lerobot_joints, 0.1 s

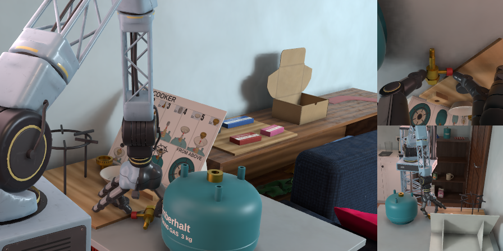R joints -27 44 3 125 -25 -7 -81, 566 312 767, 22 22 -95, -71 70 -1, 62, tips 0 -44 176, 30 125 157, 0 41 178, -30 125 157. Torso joints 501. Camera -215 -838 1454, 60 74 -30, 79 -61 7
{"j1.pos": -27.0, "j2.pos": 43.6, "j3.pos": 2.8, "j4.pos": 124.9, "j5.pos": -25.4, "j6.pos": -6.9, "j7.pos": -81.0, "grip.pos": 41, "thumb_x.pos": 0.0, "thumb_y.pos": -44.1, "thumb_z.pos": 176.0, "index_x.pos": 30.3, "index_y.pos": 124.8, "index_z.pos": 156.9, "middle_x.pos": 0.0, "middle_y.pos": 41.1, "middle_z.pos": 178.0, "ring_x.pos": -30.3, "ring_y.pos": 124.5, "ring_z.pos": 156.8, "t1.pos": 501.1}

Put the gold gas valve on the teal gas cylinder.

{"j1.pos": -27.0, "j2.pos": 43.7, "j3.pos": 2.8, "j4.pos": 124.9, "j5.pos": -25.4, "j6.pos": -6.9, "j7.pos": -81.0, "grip.pos": 29, "thumb_x.pos": 0.0, "thumb_y.pos": -40.5, "thumb_z.pos": 175.1, "index_x.pos": 30.3, "index_y.pos": 123.9, "index_z.pos": 157.5, "middle_x.pos": 0.0, "middle_y.pos": 35.8, "middle_z.pos": 177.1, "ring_x.pos": -30.3, "ring_y.pos": 123.9, "ring_z.pos": 157.6, "t1.pos": 501.1}
